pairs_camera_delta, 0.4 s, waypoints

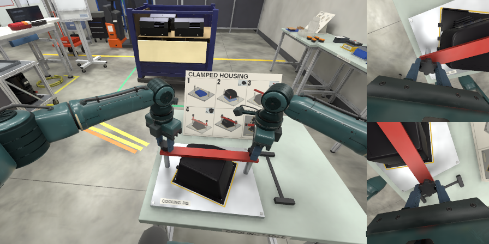R 237 99 552, 0 77 64, 38 -59 71, 37. L -63 80 576, 0 77 64, 81 38 -45, 37. Base. Head -9 40. Camera 564, 0 -77 -64

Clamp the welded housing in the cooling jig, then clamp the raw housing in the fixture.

R: position x=-3 y=+0 z=-1 rotation rx=+0.5 ry=-0.2 rz=-0.2 grip=-11 | L: position x=+1 y=+2 z=-2 rotation rx=-0.1 ry=+0.8 rz=+0.1 grip=-11 | base forward=+0 left=+0 turn_left=+0.0 | head pan=-0.3 tilt=-0.1
